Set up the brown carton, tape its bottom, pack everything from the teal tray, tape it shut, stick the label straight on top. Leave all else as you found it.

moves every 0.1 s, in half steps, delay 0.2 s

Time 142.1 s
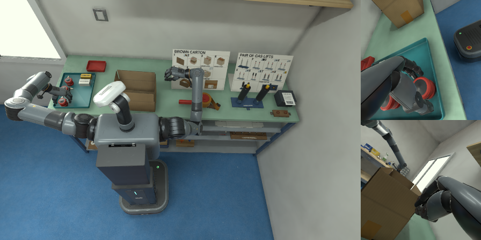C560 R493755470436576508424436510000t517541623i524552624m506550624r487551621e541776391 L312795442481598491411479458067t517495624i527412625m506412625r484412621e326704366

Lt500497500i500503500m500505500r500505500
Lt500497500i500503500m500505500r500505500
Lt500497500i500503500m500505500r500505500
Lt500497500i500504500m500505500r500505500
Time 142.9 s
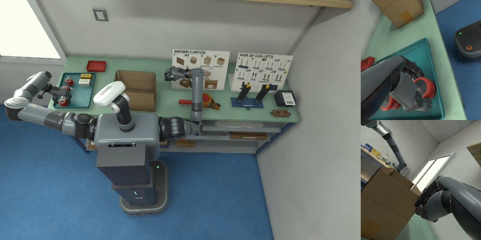C560 R493755470436576508424436510000t517541623i524552624m506550624r487551621e541776391 L312795442481598491411479458049t517487624i527419625m506424625r485424621e326704366

Li499506500r500505500
Li499506500r500505500
Li499506500r500505500
Li499507500r500505500
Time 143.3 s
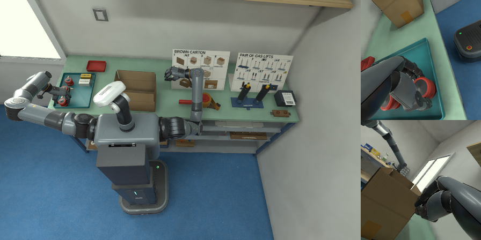C560 R493755470436576508424436510000t517541623i524552624m506550624r487551621e541776391 L312795442481598491411479458046t517488624i526426625m506425625r485429621e326704366

Lt500494499i500503499m500502499r500501500
Lt500487498i500504498m500503499
Lt501480498i500506498m500505499
L503486500i499508498r500501500
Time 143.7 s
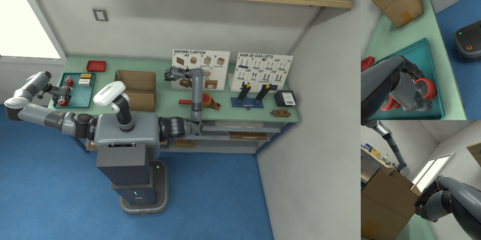C560 R493755470436576508424436510000t517541623i524552624m506550624r487551621e541776391 L312795442481598491411479458045t517489624i526429625m506426624r486432621e326704366

L507464501t501483498i499510498m500506499r500504499
L521446504i499511498
L545438505t501489499i499508499m500505499
L565438510500504500500t501487499i499509499
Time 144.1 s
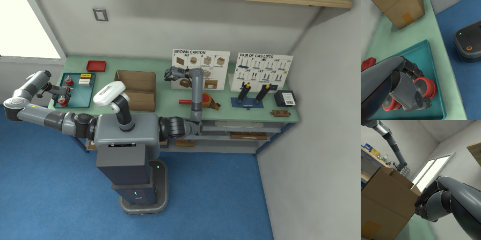C560 R493755470436577508424436510000t517541623i524552624m506550624r487551621e541776391 L313790442481598491412479458042t517486624i526428625m506427624r485431621e326701364

L581444515500506500500t501485498i499509498m500505499r500503500
L588448516499508501500t501482498i499510498
L588448513500512500500r500502500
L588448513499514499500
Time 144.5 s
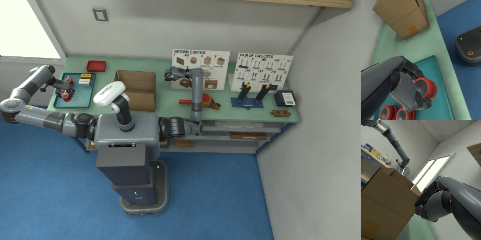C560 R493755470436576508424436510000t517541623i524552624m506550624r487551621e541776391 L331776445480598492410479462042t517487624i526429625m506428624r486433621e327698360

L588450513499516499500
L589450514500516500500
L586448514500514500500
L586450514500514500500
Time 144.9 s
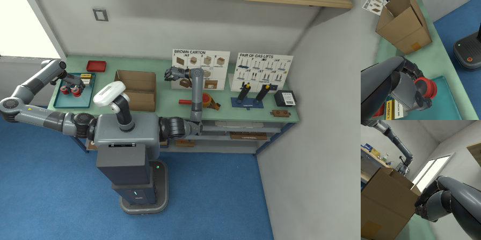C560 R493755470436576508424436510000t517541623i524552624m506550624r487551621e541776391 L348766448480598494406479472041t517486624i526429625m506427625r486432622e327696362

L586450514500514500500e508492535
L586448514500514500500e510490541
L589448514501516499500e512492545
L588450513500516497500
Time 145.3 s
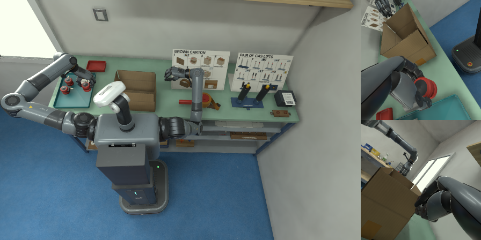C560 R493755470436577508424436510000t517541623i524552624m506550624r487551621e541776391 L370753452479598497404478484041t517486624i526429625m506427625r486432622e329695370

L588450513499514499500
L589454514500514500500
L591464516500514500500
L594476516500512500500
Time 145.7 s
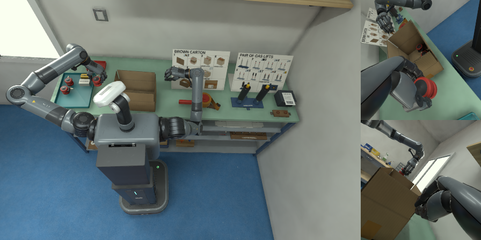C560 R493755470436577508424436510000t517541623i524552624m506550624r487551621e541776391 L388743454479598498402479494041t517486624i526429625m506427625r486432622e333694382

L596488516501510499500e538492562
L588498513501508499500
L574504510
L547506506
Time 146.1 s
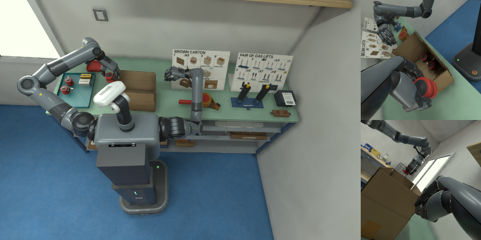C560 R493755470436576508424436510000t517541623i524552624m506550624r487551621e541776391 L411739459479598500402479503041t517486624i526429625m506427625r486432622e341693396

L517504503
hold
L499498499
hold
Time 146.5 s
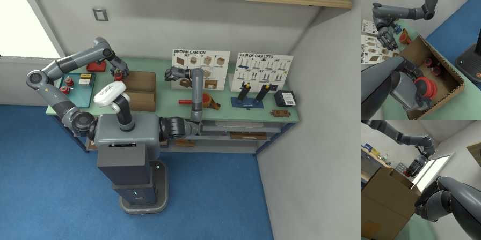C560 R493755470436576508424436510000t517541623i524552624m506550624r487551621e541776391 L417740460479598501402479503041t517486624i526429625m506427625r486432622e343694400

hold
L510522501
L518544501
L527564504
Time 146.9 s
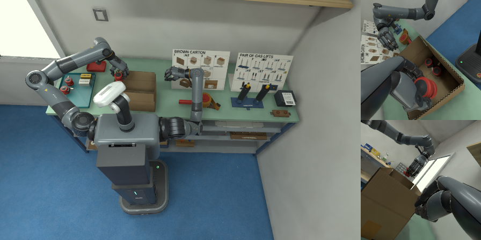C560 R493755470436576508424436510000t517541623i524552624m506550624r487551621e541776391 L417740460479598501402479503041t517486624i526429625m506427625r486432622e343694400

L534578505e514520525
L537586505e517524528
L538586504e519532529
L538586504e522532529
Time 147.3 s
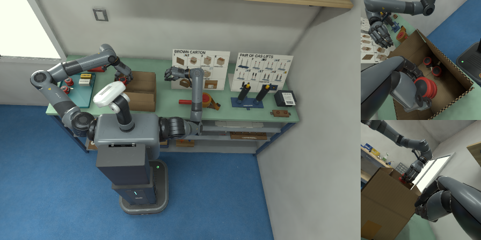C560 R493755470436576508424436510000t517541623i524552624m506550624r487551621e541776391 L425758461479598500402479503041t517486624i526429625m506427625r486432622e347699406

L537586505e524534529
L534586505e526534528
L527586504
L517578503
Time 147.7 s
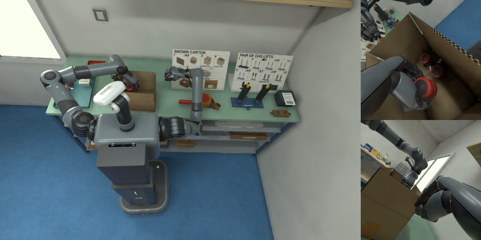C560 R493755470436576508424436510000t517541623i524552624m506550624r487551621e541776391 L432775462479598500402479503041t517486624i526429625m506427625r486432622e352707412

L508566500
L503546500
L500528500
hold
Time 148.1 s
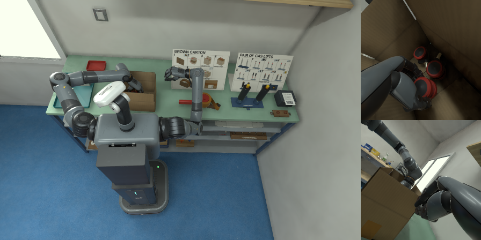C560 R493755470436576508424436510000t517541623i524552624m506550624r487551621e541776391 L436791463479598500402479503041t517486624i526429625m506427625r486432622e355714415

L500502500
Lt500483497i500509498m500505498r500503499
hold
Lt500487499i500507499m500504499r500502499
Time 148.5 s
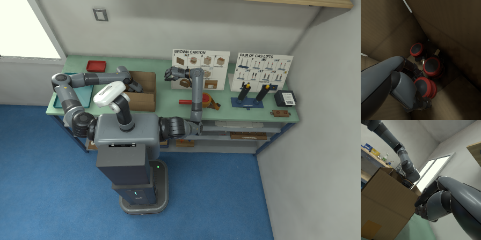C560 R493755470436576508424436510000t517541623i524552624m506550624r487551621e541776391 L436794463479598501402479503041t517486624i526429625m506428624r486433621e355715415

Lt500495500i500502500m500501500r500501500
Lt501500500i500499500m500499500r500499500
Lt501501500i500499500m500498500r500498500
Lt500502500i500498500m500498500r500498500
Lt500502500i500498500m500497500r500497500
Lt500505500i501493500m500493500r499493500
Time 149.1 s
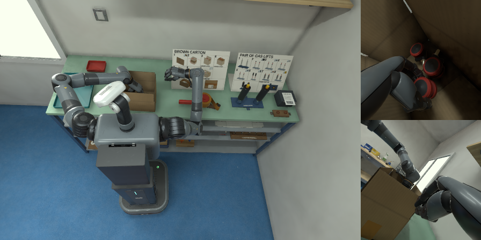C560 R493755470436576508424436510000t517541623i524552624m506550624r487551621e541776391 L436794463479598501402479503045t517488624i526427625m506426624r485431621e355715415

Lt500507500i501486499m500490500r499484500
Lt500503500i501490499r499488500
Lt500499500r499491499
L500496500
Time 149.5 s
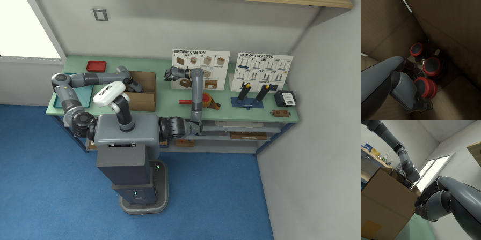C560 R493755470436576508424436510000t517541623i524552624m506550624r487551621e541776391 L436794463479598501402479503062t517494624i527415625m506416624r484418622e355715415

L499472499
L496444499
L487420502e487460487
L476406502e483450480
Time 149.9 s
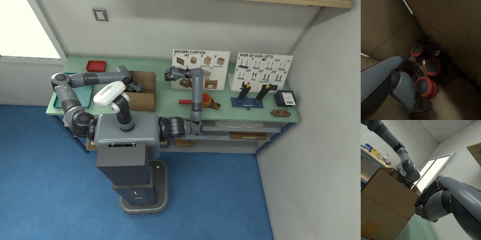C560 R493755470436576508424436510000t517541623i524552624m506550624r487551621e541776391 L435790463479598501402479503061t517492624i527415624m506415624r484415621e354712414

L465400502
L456402502
L455402503
L452404503
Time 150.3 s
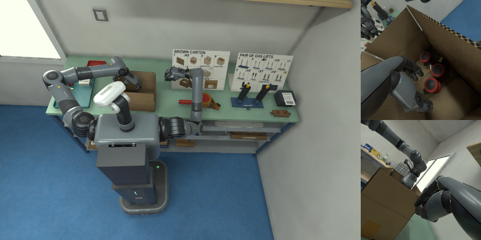C560 R493755470436576508424435510000t517541623i524552624m506550624r487551621e541776391 L429769463479598501402479503060t517492624i527415624m506415624r484415621e349703409

L441416504e478468468
L428432505e475472462
L414454505
L402472505499498501500
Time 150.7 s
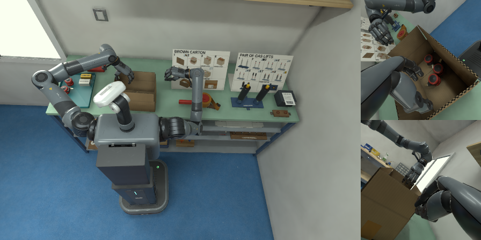C560 R493755470436576508424435510000t517541623i524552624m506550624r487551621e541776391 L417749464480598501402480503060t517492624i527415624m506415624r484415621e343696401

L408484505499490501500
L419494505500482503500
L436502505500472503500
L449508503501466504500
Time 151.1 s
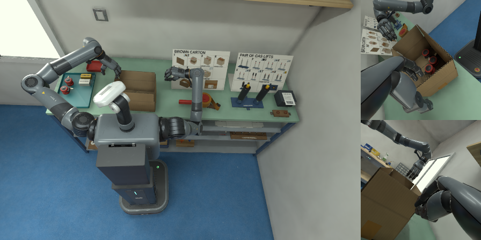C560 R493755470436576508424436510000t517541623i524552624m506550624r487551621e541776391 L397744464479598500402479498060t517492624i527415624m506415624r484415621e337696392

L452514503501464504500
L452518503501464504500e485494466
L449522503501464504500
L451520502503464503500
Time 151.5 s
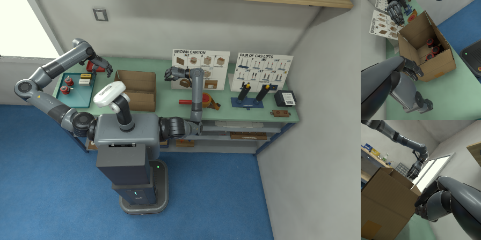C560 R493755470436576508424436510000t517541623i524552624m506550624r487551621e541776391 L384746465477597494408476470060t517492624i527415624m506415624r484415621e333695384

L451520502503462503500
L449522503501464504500
L451522505501464504500
L452520503503464503500
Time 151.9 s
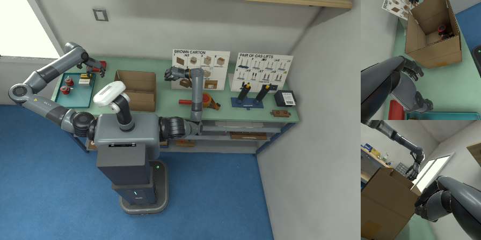C560 R493755470436576508424436510000t517541623i524552624m506550624r487551621e541776391 L374750466477597490419475447060t517492624i527415624m506415624r484415621e331696378

L451520502503464503500
L452520503501464504500
L451522505501464504500
L451522505501464504500
